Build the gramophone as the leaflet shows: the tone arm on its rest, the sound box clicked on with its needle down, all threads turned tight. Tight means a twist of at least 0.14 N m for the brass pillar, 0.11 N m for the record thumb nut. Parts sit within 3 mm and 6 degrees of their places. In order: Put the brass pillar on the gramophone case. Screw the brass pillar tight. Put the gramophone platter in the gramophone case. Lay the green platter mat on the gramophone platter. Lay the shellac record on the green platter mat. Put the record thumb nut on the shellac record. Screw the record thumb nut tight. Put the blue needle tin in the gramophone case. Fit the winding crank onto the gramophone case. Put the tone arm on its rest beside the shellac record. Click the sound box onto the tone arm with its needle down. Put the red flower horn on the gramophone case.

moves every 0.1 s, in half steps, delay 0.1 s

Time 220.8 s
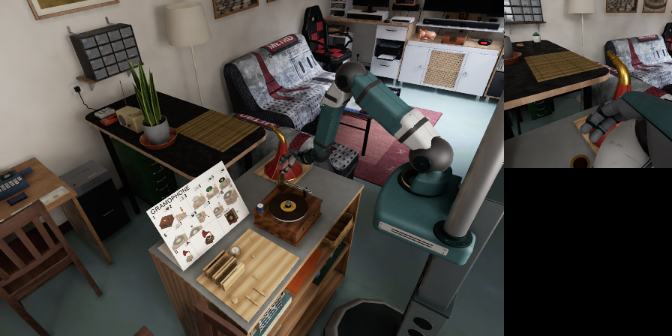C537 R518722538434575500499500600052t515513625i524581626m506580625e570599492

Rt500481500i495517500m499469471
Rt500479498i494517498m500470458
Rt500485497i494514497m501484465
Rm501494479
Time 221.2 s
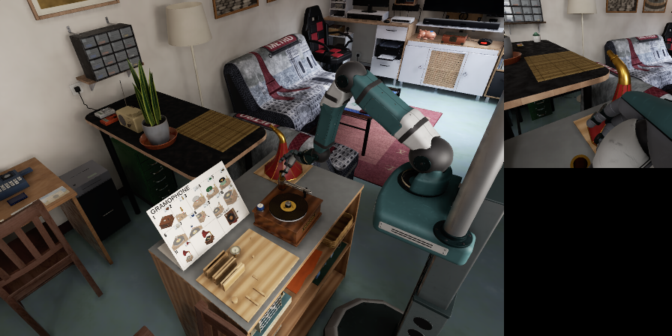C537 R518722538434575500499500600065t515493624i518600625m505546588e570599492

Rt500497499m501499491
hold
hold
hold
R491500489500496498500t500501500i500499500
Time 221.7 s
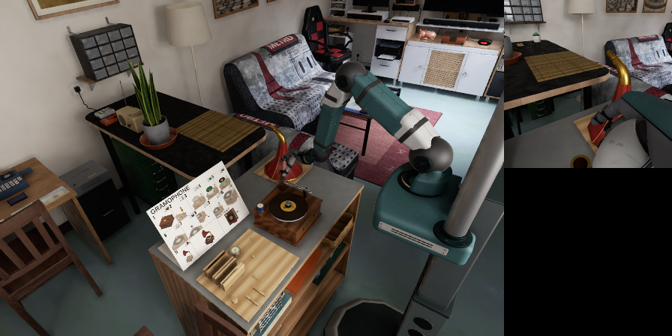C537 R518722538434575500499500600072t515488623i515606623m506544574e570599492

R482504475501490494500t500503501i500497501
R464508455505480488500
R447512436507470483500t500505501i500495501
R431512417510462479500i500496501
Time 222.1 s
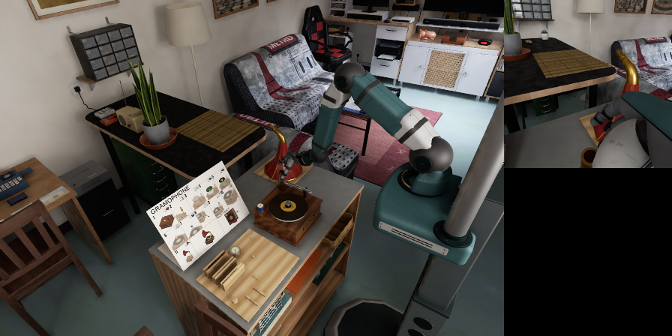C537 R514723533437578496492499600069t515490624i515604624m506544574e568599490

R422516402512454477500t500506501i500494501
R417518396512452477500t500505501i500494501
R417522394512452477500t500505500i500495500
R419528398512452479500t500503500i500498500
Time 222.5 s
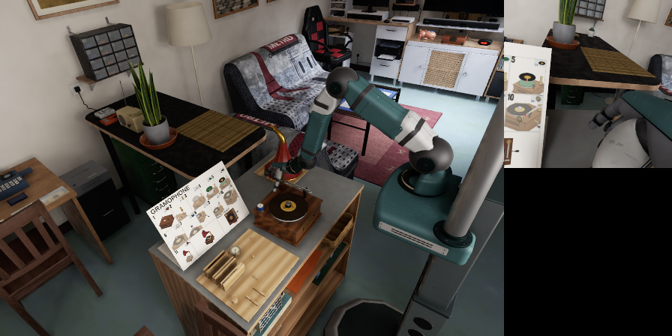C537 R500727514454587486461495592059t515496625i515597626m506544574e560600481

R422540400512454481500t500506501i500495501m500500497
R424554404513456483500t500501500i500499500m499500500
R428566408513458485500t500503500i500497500m499500500
R430572409513460487500t500500499i500500499m500500502
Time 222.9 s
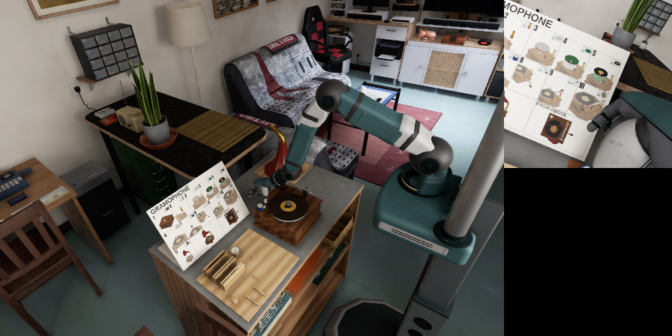C537 R484735494473595482433495574051t515501625i515592626m506544573e550606471

R432576409513460487500t500502499i500498499
R432576409513460487500t500503500i500497500
R437576413513462489500t500505500i500495500
R441568421511466491500t500505500i500494500
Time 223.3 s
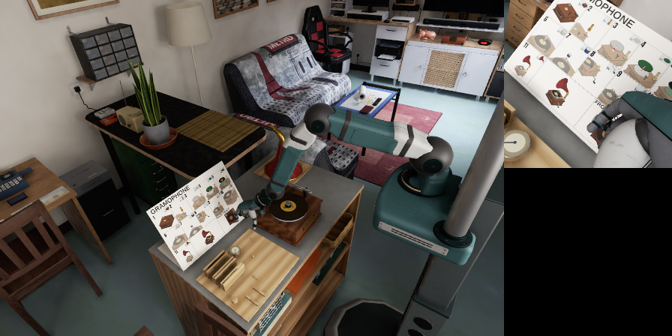C537 R470751476488598485414497550048t515503624i515590625m506544574e540621461

R450558432511470491500t500504500
R464542451508478495500t499500500i500499500
R479526470504486498500t500504500i500496500m500500499
R491510485502494500500t500502500i500499500m500500499
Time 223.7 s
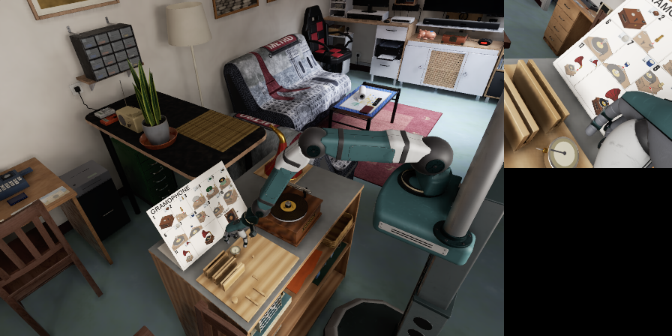C537 R460763463498600492405500530041t515508624i515584625m506544574e536636453

Rt500503500i500496500
R498500500t500501500i500501500m500500501
Rm500500501
hold
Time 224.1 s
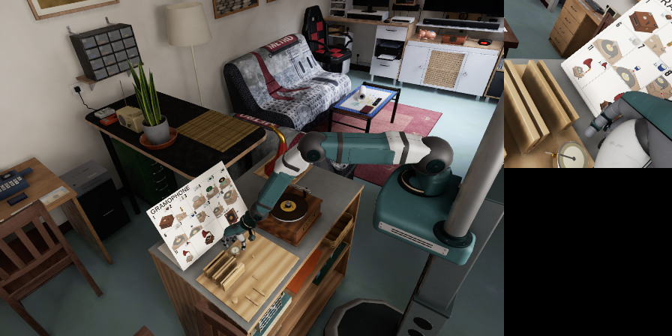C537 R459765461498600492404500528037t515510624i515582625m506544574e536638452

hold
R502504500
R502512500
R500522502
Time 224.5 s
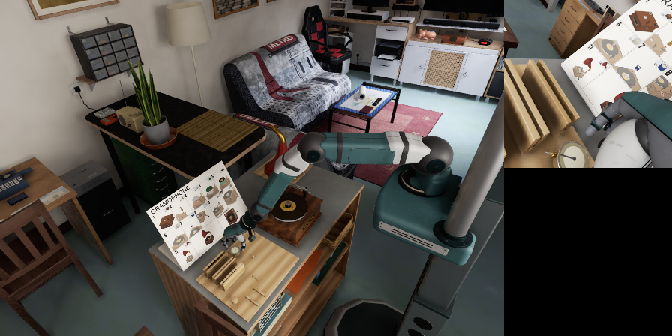C537 R459765461498600492404500528038t515511624i515583625m506544574e536638452

R500526502
R500522502
R502516500
hold
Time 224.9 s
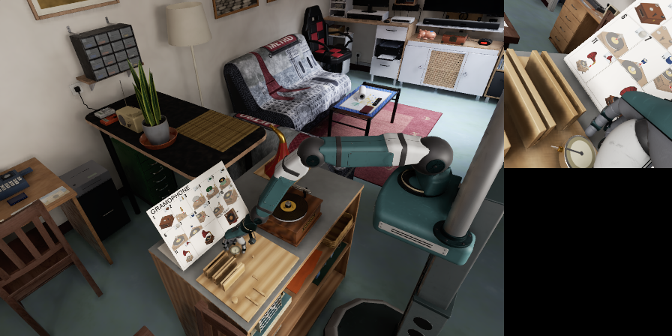C537 R459770461498600492404500528038t515511624i515583625m506544574e536643452

R500502500
Rt500504500i500495500
hold
Rt500504500i500495500
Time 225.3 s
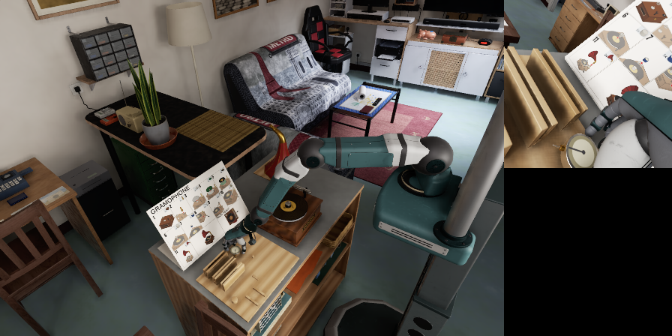C537 R459771461498600492404500528035t515512625i515581625m506544574e536644452

Rt500504500i500495500
Rt500504500i500495500
Rt500504500i500495500
Rt500504500i499500500
Rt500502500i500498500
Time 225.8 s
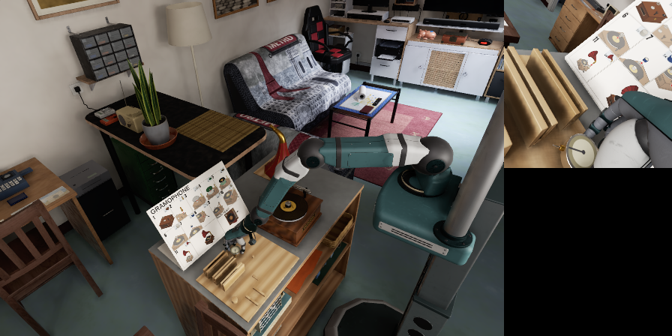C537 R459771461498600492404500528027t515517625i515576626m506544574e536644452

Rt501506499i501493499m500500498
Rt500509498i501489498m500500497
Rt500509498i501489498m500500497
Rt500511498i501489498m500500497
Rm500500497
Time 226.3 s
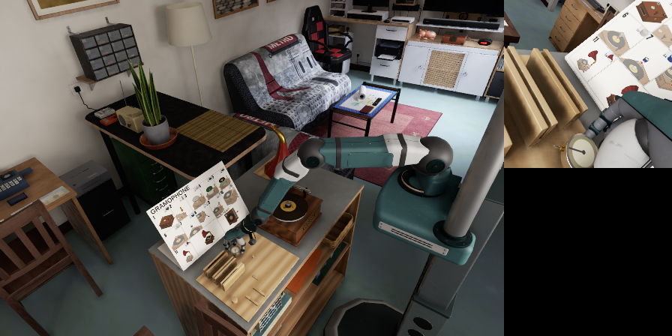C537 R459771461498600492404500528026t515518624i515574625m506544571e536644452

Rt501511499m500500497
Rm500500497
hold
R500492500m500500497
R502486500
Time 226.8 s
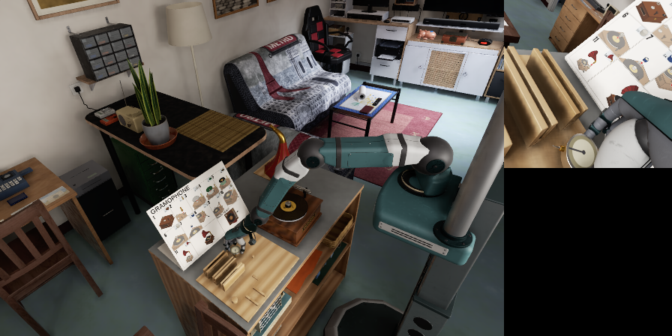C537 R459771461498600492404500528026t515518624i515574625m506544567e536644452

R506482500m500500497
R514482497
R525488490
R535494485500498500500m500501498
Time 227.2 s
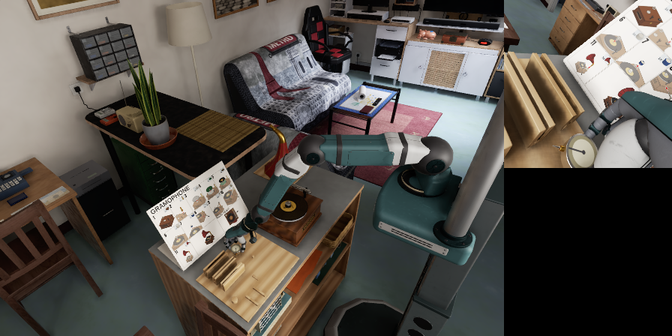C537 R461768461498600492404500528026t515518624i515574625m506544564e536640452

R549500482
R554500479500498500500
R558500477500498498500
R558500475500496498500
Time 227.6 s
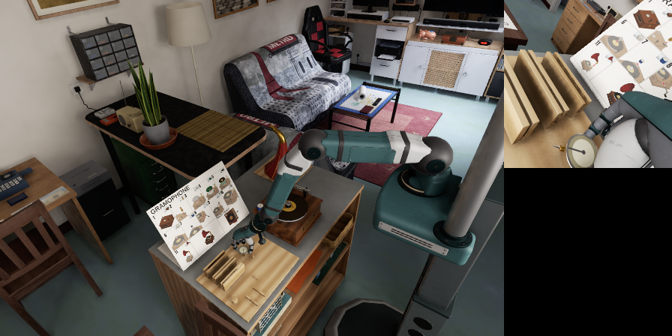C537 R470767457498600492404500527026t515518624i515574625m506545562e536635451

R558502475
R558500477500498500500
R558500477500498500500
R558500477500496500500
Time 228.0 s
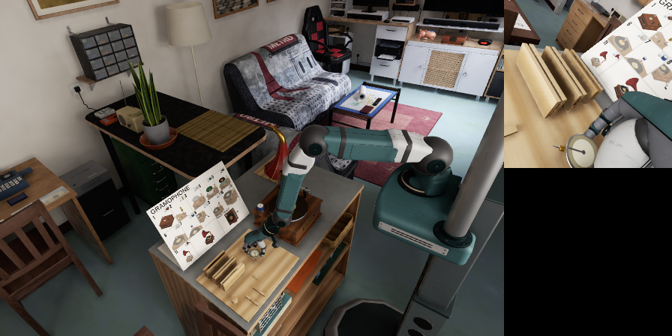C537 R482767452498600492403500525026t515518624i515574625m506545562e536630449

R558502477
R556502477500496498500
R547502480
R535504485
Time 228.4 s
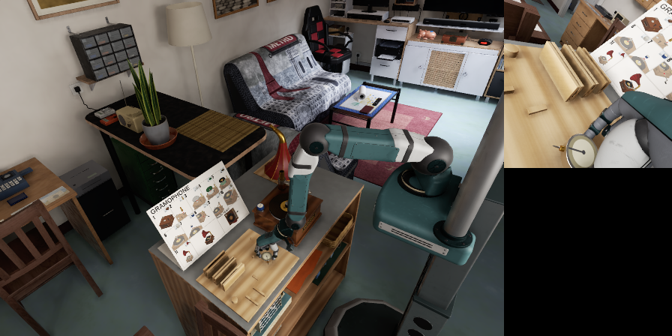C537 R494767448498600492403500522026t515518624i515574625m506545562e536628447

R521510492
R512516495500500500500
R504516498
R502514498
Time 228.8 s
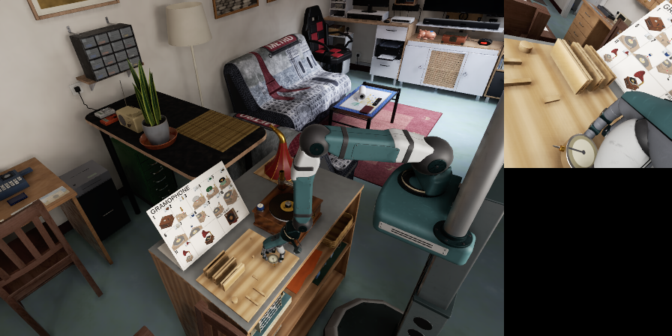C537 R499769446498600492402500522026t515518624i515574625m506545562e536629446

R500506500
hold
hold
hold
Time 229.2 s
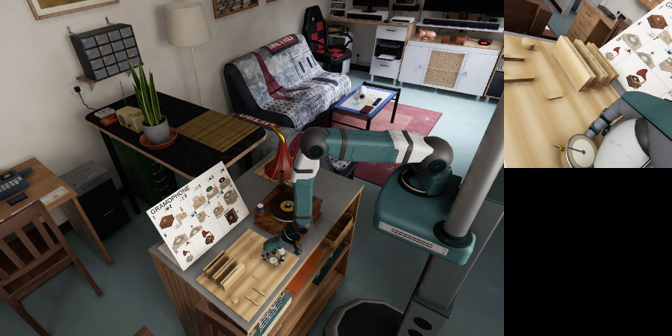C537 R499771446499600492402500522026t515518624i515574625m506545562e535631446

hold
R500500502496506500500t502509499i501491499
R500502502490514503500t501508499
R502502504481526508500t501507499i500493499
R504502506473538510500m500500501
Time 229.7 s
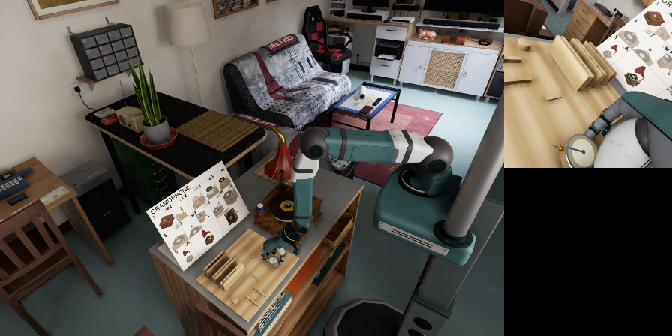C537 R499771446497599489403500526026t515518625i515574625m506545562e535631447

R504502506469544513500t501506499
R506504505467544517500i501494499m500500502
R506504503468542521500
R506504503470538523500t500505500i500496500
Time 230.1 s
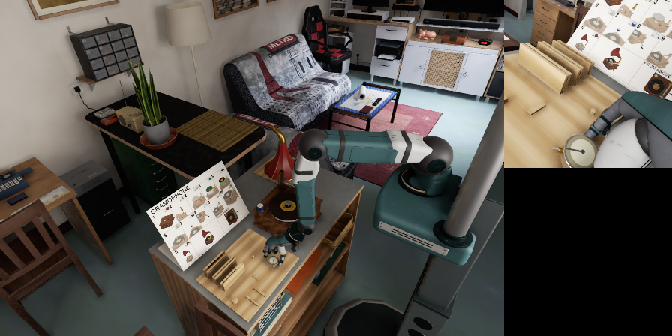C537 R499771446482594471415500553027t515518624i515574625m506545563e535634449

R506504503476528520500t500501500i500498500m500500499
R504504502485518513500t500499500i500501500
R502502502493508507500t500496500i500503500
Rt500494500i500505500
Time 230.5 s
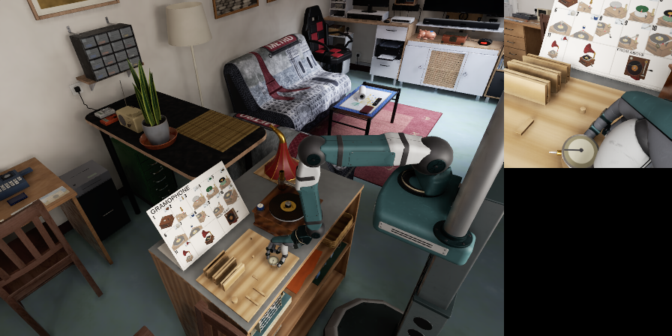C537 R500771446463585461428500569028t515517624i515575626m506545563e535640450

Rt500492500i500508500m500499505
Rt500495500i500506500m500498507
Rt500498500m500498507
Rm500500506
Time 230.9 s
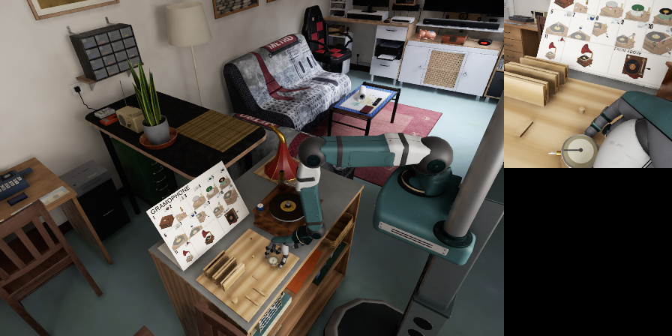C537 R500771446462584461429500570038t515510625i515583626m506543567e535641450

R500498500m500501504
R500494500506494500500m500501503
R500488498514486499500
R498480496528474496500
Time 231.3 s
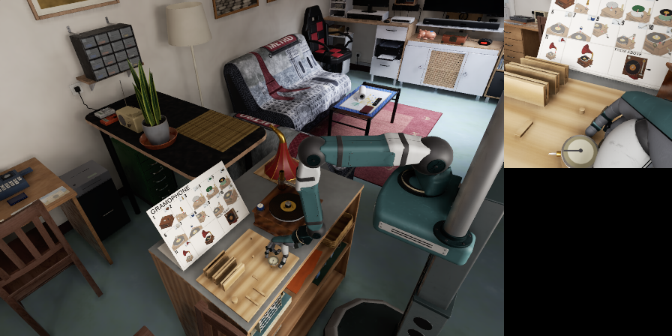C537 R500771446463585462428499569039t515510624i515583626m506544573e535640450

R498472494538464495500
R496472494544458494500
R497480492546456494500
R497488492546454494500
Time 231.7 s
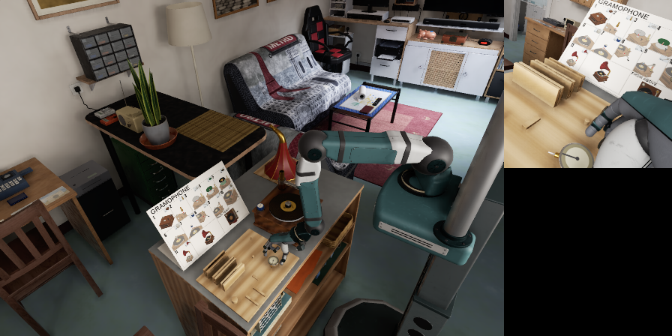C537 R500766446473593476413487548039t515510625i515583626m506544574e535634448

R497494492546454494500
R499498492546454494500
R499500490548452496500
R501500490548452496500
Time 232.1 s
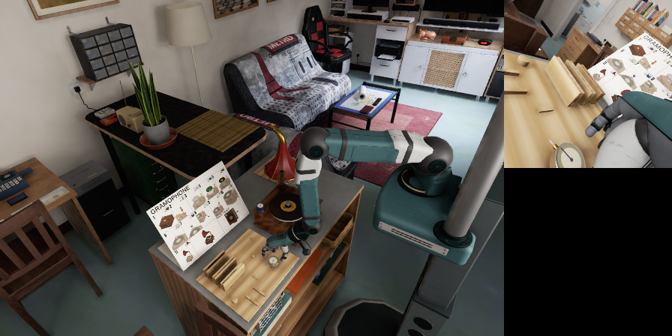C537 R500765446481598501402481512039t515510625i515583626m506544574e535630446

R501500492546454496500
R501500494544454496500
R501502494544454498500
R501506494542456499500
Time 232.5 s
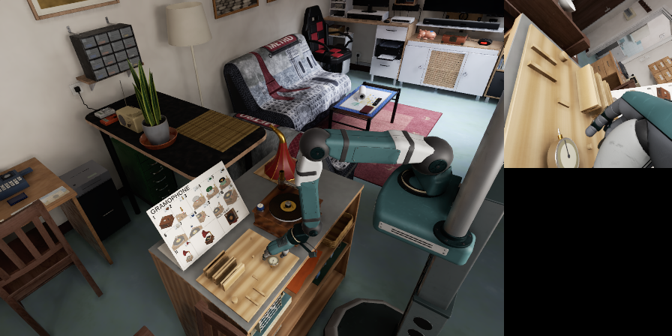C537 R500765445479594527405487472039t515510625i515583626m506544574e535629443

R503510494538462499500
R502518496526474500500
R502526498514486499500
R502528500
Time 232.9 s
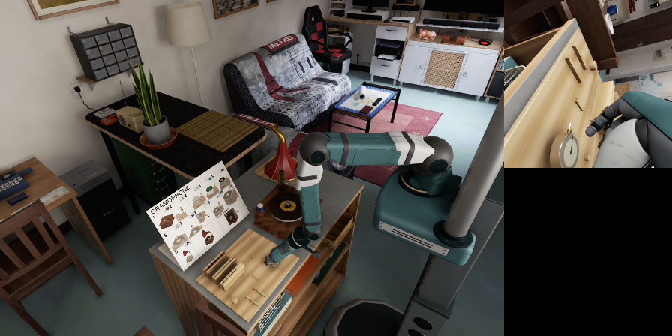C537 R500766445470585544416498446039t515510625i515583626m506544574e535632440

R500520500t500504500i501495500
R500510500500500500500
Rt500504500i500495500
Rt500504500i500495500
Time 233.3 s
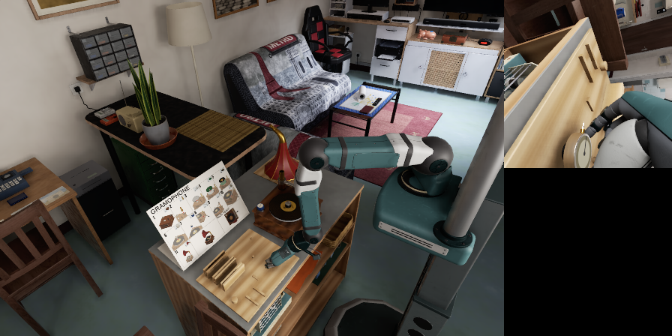C537 R500771445470584545417500444034t515512625i515580626m506544574e534636440

Rt500504500i500495500
Rt500504500i500495500
Rt500504500i500494500
Rt500501500i500498500
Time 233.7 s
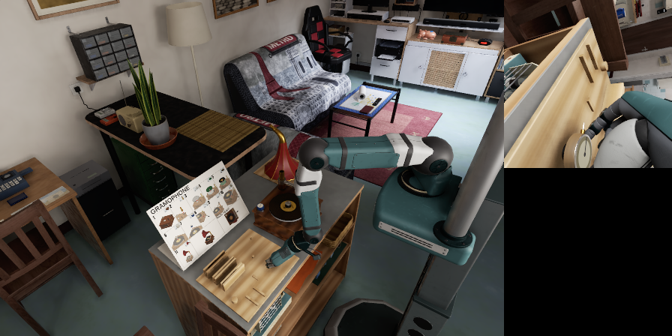C537 R500771445470584545417500444028t515517625i515574626m506544574e534636440

R500500500t500505499i500495499m500500499
Rt501509498i501491498m500500497
Rt500511498i501489498
Rt500512499i501489498m500500497
Rm500500497
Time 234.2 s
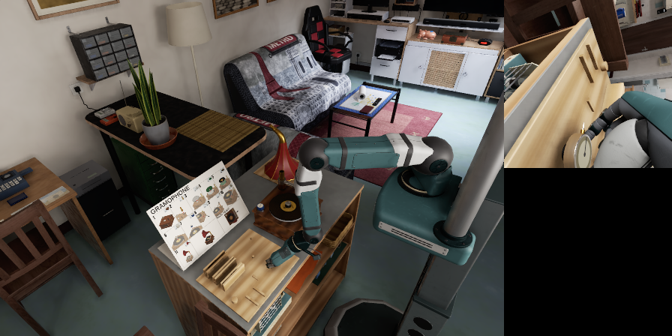C537 R500771445470584545417500444026t515517624i515573625m506544572e534636440

Rm500500497
Rt501511498m500500497
R500500500
R500500500496504498500t501509499i501491499m500500497
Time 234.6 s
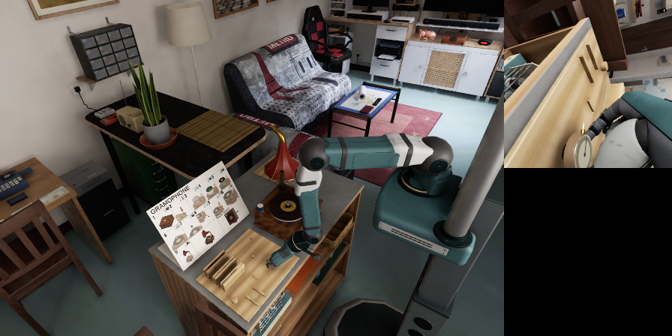C537 R500771445470584545417500444026t515518625i515573625m506544568e534636440

R498500502489512493500t500508499i501492499m500500497
R496500502479522488500t501507499m500500497
R494498504471532484500i501493499m500501498
R494498504467540485500t501506499
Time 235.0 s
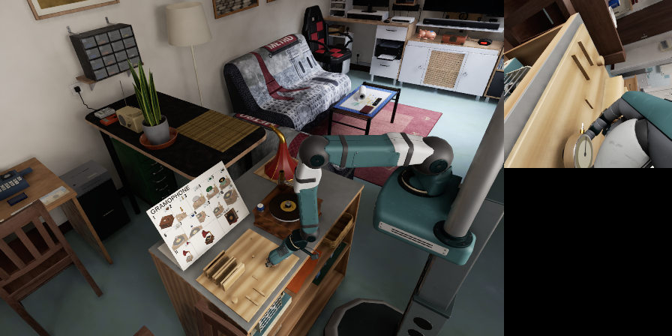C537 R500771445479590539411500453026t514517624i515573626m506544564e535634441

R495498506465544487500m500500501
R497500506465546489500
R499500506465546493500
R499500506466546497500m500500501
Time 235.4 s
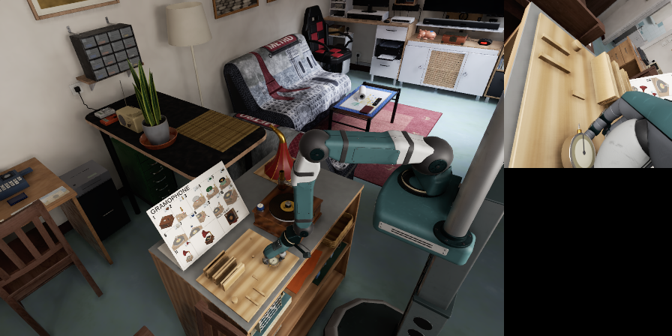C537 R499771445497598518401500484026t514517624i515573626m506544565e535631443

R499500506466548499500i501494499
R499500506466548503500
R501500508466548505500
R503500508467546509500
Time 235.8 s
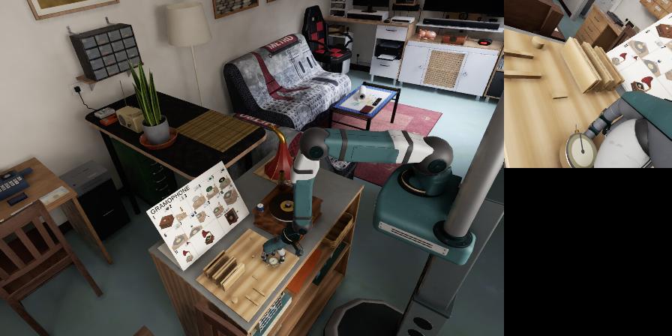C537 R499771445499600494402500518026t514517624i515573625m506544565e535631446

R504502506467546511500
R506502505467546515500
R506502505467544517500
R506502505468540521500
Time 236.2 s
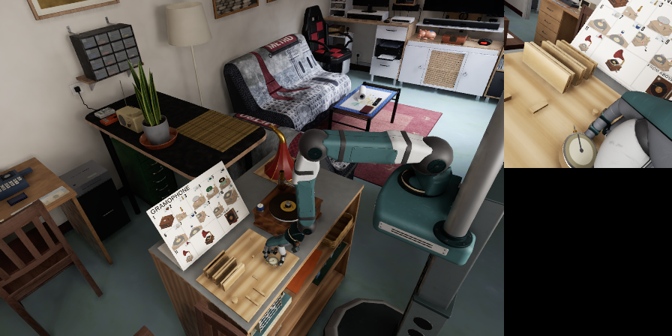C537 R499771446484595473414500550026t515518624i516573625m506544565e535633448

R506504503470536523500t501504500i500496500
R506504503477526518500t500501500i500498500
R504504502485516513500t500499500i500501500
R502502502t499497500i500503500
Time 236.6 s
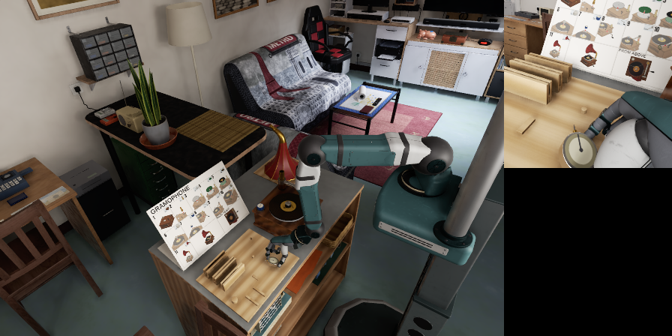C537 R500771446464585462427500568027t515517624i515574626m506544565e535639449

R500500502498502502500t499495500i500505500
Rt500492500i500509500m500499504
R500500500t501495500i500507500m500500506
Rt501498500m500500506
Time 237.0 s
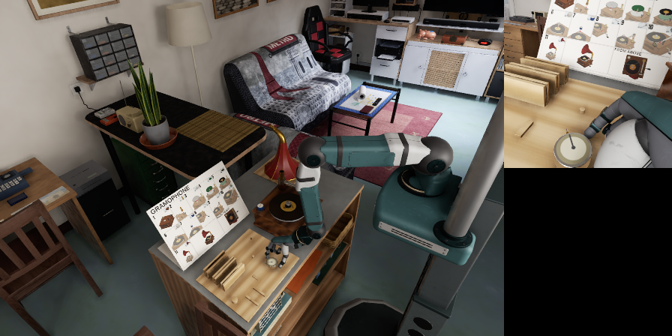C537 R500771446462584461429500570037t514511624i515581626m506543568e535641450

Rm500500505
hold
R500498500504496500500
R498496498512490499500
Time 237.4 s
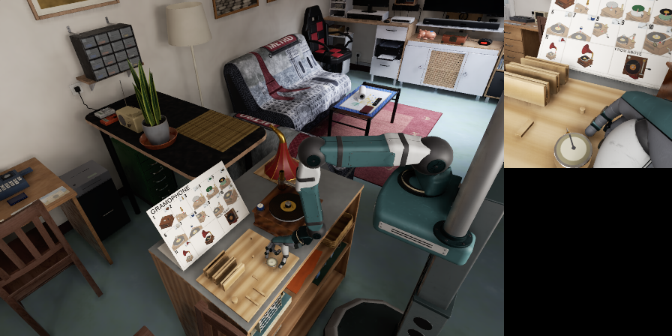C537 R500771446462584461428500570038t515510624i515584626m506543574e535641449

R496494496522478498500
R496492494534468495500
R497492492542458495500
R497490490548452494500
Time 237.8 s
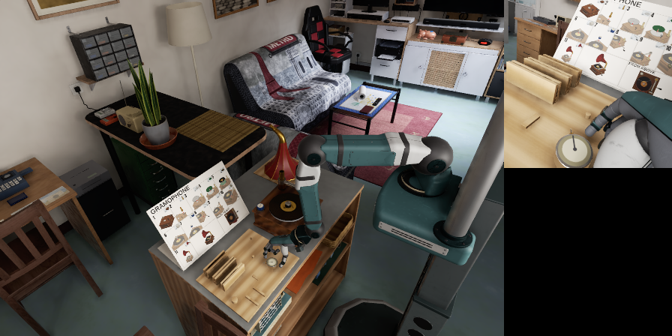C537 R499770446470591471417490555038t515510624i515584626m506543574e535639449

R495488488552448496500
R495490488552448496500
R497490488552448496500
R497490488552448496500
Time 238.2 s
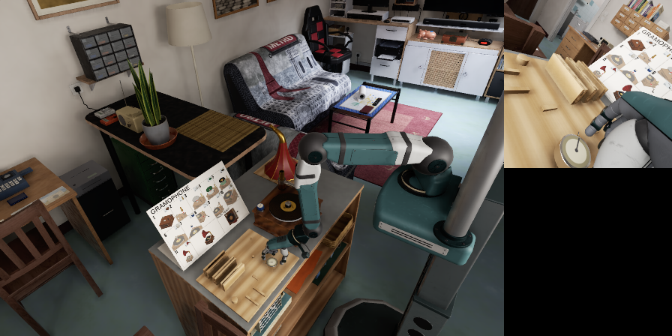C537 R499768445480598498403480515038t515510624i515584626m506543574e535635446

R499492488552448498500
R499494490552448498500
R499494490552448498500
R501494490550450498500
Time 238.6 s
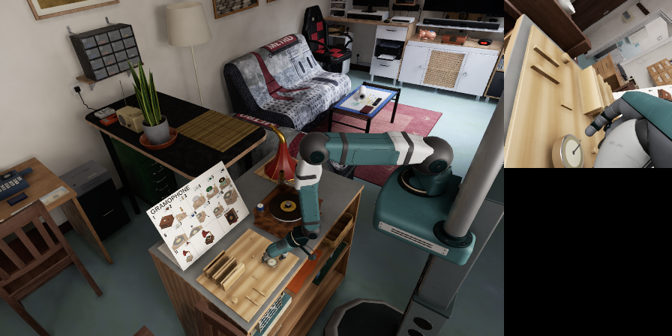C537 R498766444477594527405485471038t515510624i515584626m506543574e535632442

R503498492542458501500
R501502494534466501500
R502514496522478500500
R500524498512488499500
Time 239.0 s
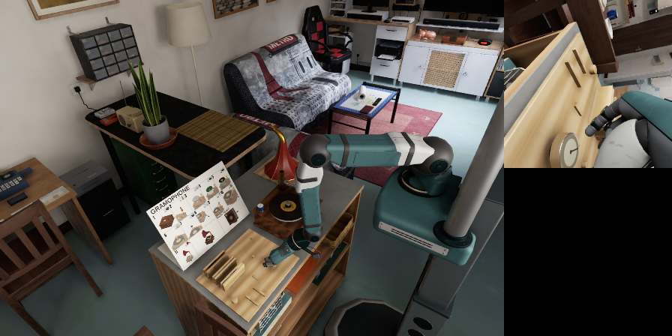C537 R498766443467583545418498443038t515510624i515584626m506543574e535632439

R500526500
R500522500t500505500i500496500
hold
Rt500505500i500496500
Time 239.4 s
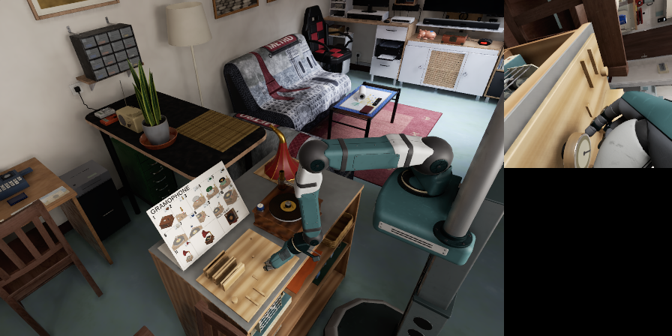C537 R498771443466582546420500440035t515512624i515582626m506543574e534637438

R500500498t500504500i500495500
Rt500503500i500495500
R500500500t500503500i500494500
Rt500504500i500494500
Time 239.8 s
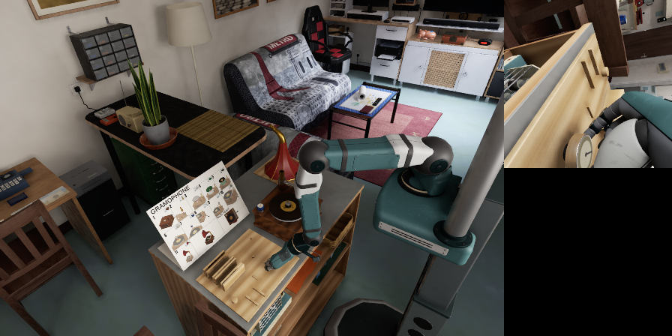C537 R498771443466582546420500440028t515517624i515576626m506543574e534637438

Rt500499500i500498500
Rt500504500i500495499
Rt501508499i501491498m500500497
Rt501512498i501489497
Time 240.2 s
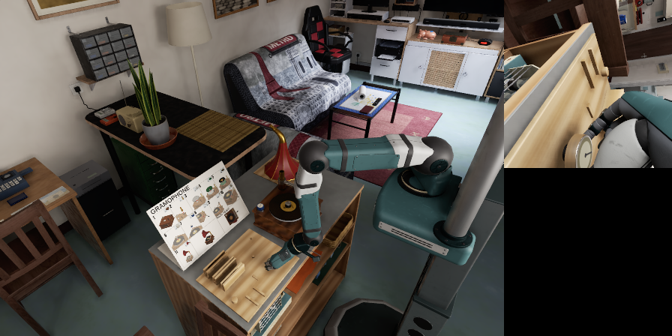C537 R498771443466582546420500440027t515517625i515574626m506543574e534637438

Ri501490498m500500497
Rt500512498i501489498m500500497
Rm500500497
Rm500500497
Rt500510499m500500497
R500500500496504496500t500509499i501491499m500500497
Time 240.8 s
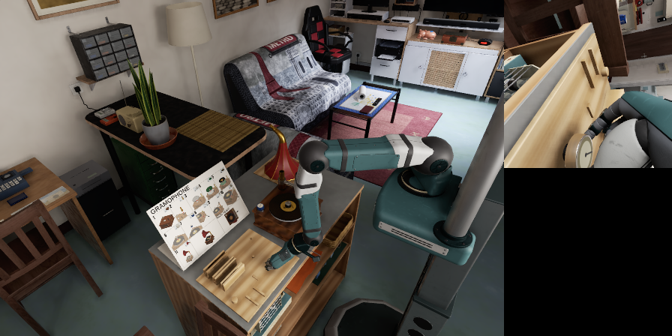C537 R498771443466582546420500440026t515518624i515573625m506544568e534637438

R498500502489510493500t500508499i501492499m500500497
R496500502481518488500t501507499
R496498502477526486500i501493499m500501498
R496498504479524488500m500501500
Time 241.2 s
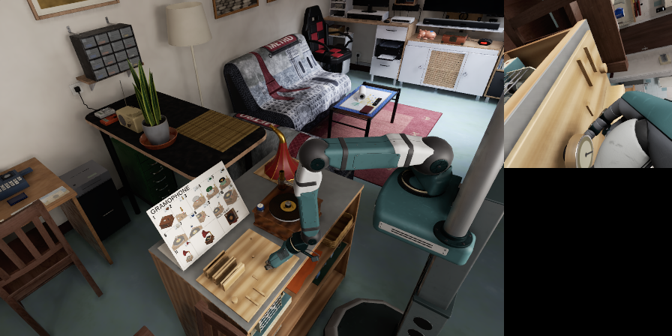C537 R498771443473587542416500446026t514517624i515573625m506544564e534635439

R498500502485516491500t501506499
R500500500494508495500
R500500500m500500501
Ri500494499
